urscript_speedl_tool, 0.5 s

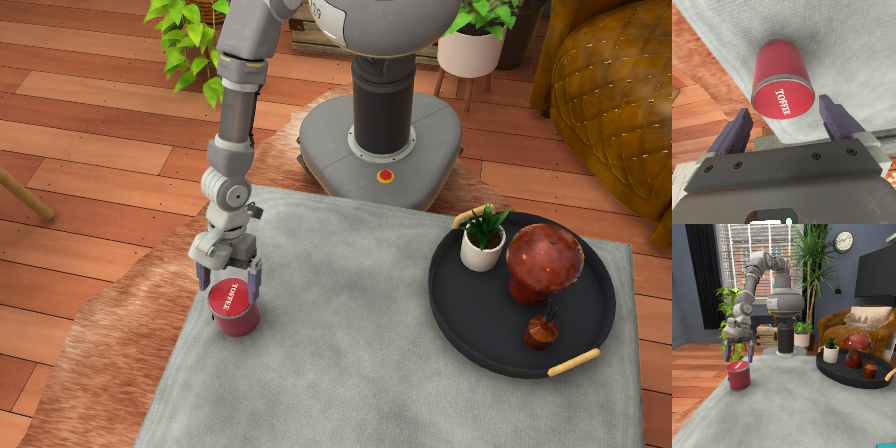R -257 963 522, -12 91 -40, 96 0 -29, 94. Camera 1087, -4 82 57, 100 5 0

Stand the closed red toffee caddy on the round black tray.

speedl(in_tool([0.054, -0.001, 0.011, 0.00, -0.39, -0.02]), a=5)
rq_move(1)
